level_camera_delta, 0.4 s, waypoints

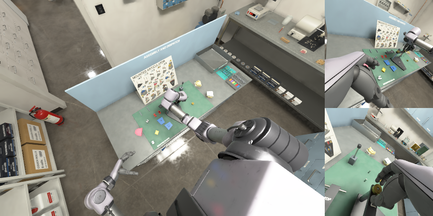R 147 817 446, 3 100 2, 87 -4 49, 35, tips 15 22 125, 23 72 126, 5 72 125, -11 40 65, -27 38 58. L -165 718 -37, 82 55 16, 32 -21 -92, 96, tips 15 12 123, 26 -105 124, 5 -106 125, -16 -106 122, -40 -102 103. Base. Head -48 66. Camera 962, 0 91 41, 100 0 0

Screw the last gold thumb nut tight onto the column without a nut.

R500498498500449500501t500500500i500500499m500500500r500500502l500500501 L500500500i500500500m500500500 B500500500
